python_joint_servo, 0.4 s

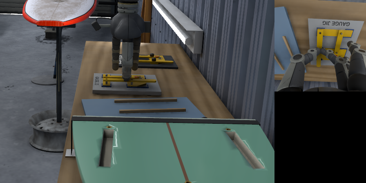R joints -53 55 -11 90 3 42 -67, 484 422 58, 1 -1 -100, -3 100 -1, 0, tips 0 -11 175, 30 95 177, 0 8 178, -30 95 176. Torso joints 872. Camera 467 -882 414, 4 95 -30, 100 -3 5
arm.servo_j([-0.926, 0.956, -0.191, 1.577, 0.053, 0.730, -1.175])
arm.gripper.move(0.000)
arm.move_thumb(0.000, -0.011, 0.175)
arm.move_index(0.030, 0.095, 0.177)
arm.move_middle(0.000, 0.008, 0.178)
arm.move_ring(-0.030, 0.095, 0.176)
torso.move(0.872)

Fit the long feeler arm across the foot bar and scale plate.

arm.servo_j([-0.922, 0.974, -0.186, 1.571, 0.058, 0.715, -1.171])
arm.move_thumb(0.000, -0.005, 0.173)
arm.move_middle(0.000, -0.001, 0.173)
